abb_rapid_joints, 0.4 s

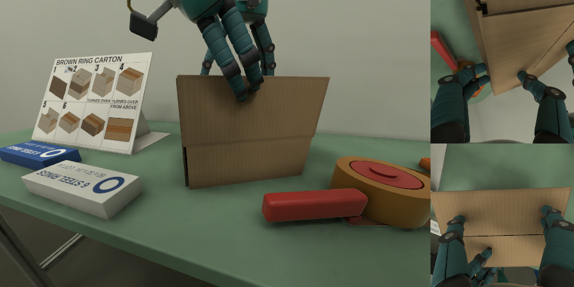R joints 120 55 -83 89 -78 86 -35, 545 -112 202, 16 1 -99, 8 -100 0, 126, tips 0 -76 146, 12 74 146, -12 77 145. L joints 97 44 -59 122 -114 71 98, 435 -84 187, 38 -55 -75, 91 7 41, 50, tips 0 35 146, 12 -34 147, -12 -30 146. Torso joints 447. Base. Head -8 22. Camera 196 -13 175, 92 -13 -37, -14 -99 0
T_ROB_R: MoveAbsJ [119.6,54.7,-83.3,89.4,-78.1,85.7,-34.5], vmax, fine, tool0;
T_ROB_R: g_MoveTo 126.1;
T_ROB_R: Set_thumb [0.0,-75.6,145.8];
T_ROB_R: Set_index [11.5,74.3,146.4];
T_ROB_R: Set_middle [-11.5,76.8,145.3];
T_ROB_L: MoveAbsJ [97.1,43.6,-58.6,122.4,-114.5,71.2,98.5], vmax, fine, tool0;
T_ROB_L: g_MoveTo 50.2;
T_ROB_L: Set_thumb [0.0,35.3,145.5];
T_ROB_L: Set_index [11.5,-34.2,146.9];
T_ROB_L: Set_middle [-11.5,-29.8,146.3];
Set_torso [446.7];
Set_base [0.0,0.0,0.0];
Set_head [-7.9,22.0];

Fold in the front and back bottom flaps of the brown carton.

T_ROB_R: MoveAbsJ [123.4,54.4,-81.8,85.1,-75.0,90.3,-36.6], vmax, fine, tool0;
T_ROB_R: Set_thumb [0.0,-74.9,145.4];
T_ROB_R: Set_index [11.5,74.3,145.9];
T_ROB_R: Set_middle [-11.5,71.3,147.3];
T_ROB_L: MoveAbsJ [102.1,45.7,-55.2,121.0,-106.5,73.4,97.4], vmax, fine, tool0;
T_ROB_L: g_MoveTo 58.6;
T_ROB_L: Set_thumb [0.0,40.2,145.5];
T_ROB_L: Set_index [11.5,-38.9,146.7];
T_ROB_L: Set_middle [-11.5,-38.9,146.3];
Set_base [-0.1,0.0,0.0];
